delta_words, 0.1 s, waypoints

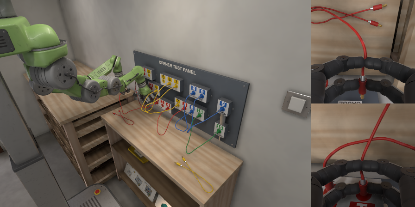R -85 694 1172, 24 97 5, -64 12 76, 0, tips 19 -6 130, 18 4 131, -18 11 129, -18 -11 129. L -270 640 1246, 9 99 8, -65 0 76, 0, tips 18 7 130, 18 -5 130, -18 -12 129, -18 11 129. Base. Camera 805, -3 51 86, 100 6 0

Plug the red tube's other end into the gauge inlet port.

R right 9 up 4 away 7 tipaway 0t499522479i500468467m500467472r500532472 L right 2 down 1 away 1 tipnear 1t500490493i500515490m500514492r500487492 B500500500
